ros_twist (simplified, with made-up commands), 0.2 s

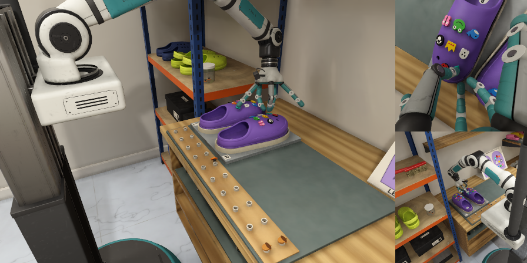R 691 -21 109, -17 -30 -94, 43 83 -34, 24, tips 0 -20 146, 113 -36 129, 12 16 146, -12 16 146, -112 -36 130. Base. Camera 84 -767 541, 34 80 -49, 91 -41 -5

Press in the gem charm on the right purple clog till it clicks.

twist: {linear: {x: -0.004, y: -0.006, z: -0.027}, angular: {x: 0.00, y: 0.00, z: 0.00}}
gripper: {position: 0.023}
thumb: {thumb_x: 0.000, thumb_y: 0.000, thumb_z: 0.000}
index: {index_x: 0.000, index_y: 0.000, index_z: 0.000}
middle: {middle_x: 0.000, middle_y: 0.000, middle_z: 0.000}
ring: {ring_x: 0.000, ring_y: 0.000, ring_z: 0.000}
little: {little_x: 0.000, little_y: 0.000, little_z: 0.000}
cmd_vel: {linear: {x: 0.000, y: 0.000}, angular: {z: 0.00}}
